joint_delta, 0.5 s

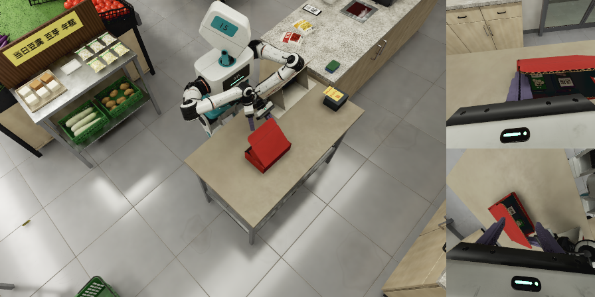R joints 130 32 -103 119 -67 80 29, 377 -94 271, 19 1 -98, -79 60 -14, 84. L joints 110 5 -126 130 42 -88 143, 453 50 132, 80 4 -60, 8 -100 5, 2. Torso joints 357. Base. Camera 1043 -735 1664, -41 26 -88, 64 76 -8

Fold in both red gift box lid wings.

R427454486362454508279501 L499504499498501508497498 T501 B500500500
